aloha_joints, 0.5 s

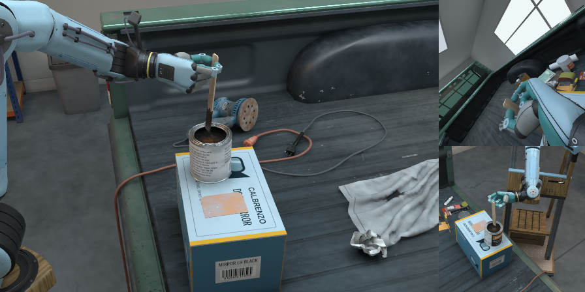R joints 53 7 55 122 77 -73 31, 749 -273 507, 86 -49 -13, -50 -87 0, 9, tips 18 30 107, 18 63 108, 6 45 63, -10 43 56, -22 42 51. Torso joints 610. Camera -123 -778 982, 71 41 -57, 50 -87 1
[0.928, 0.130, 0.963, 2.125, 1.352, -1.271, 0.546, 0.09, 0.018, 0.030, 0.107, 0.018, 0.063, 0.108, 0.006, 0.045, 0.063, -0.010, 0.043, 0.056, -0.022, 0.042, 0.051, 0.610]

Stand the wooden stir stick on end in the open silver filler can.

[0.830, 0.309, 0.916, 2.236, 1.229, -1.446, 0.743, 0.00, 0.018, 0.035, 0.104, 0.019, 0.056, 0.105, 0.006, 0.045, 0.063, -0.011, 0.042, 0.057, -0.021, 0.041, 0.052, 0.610]
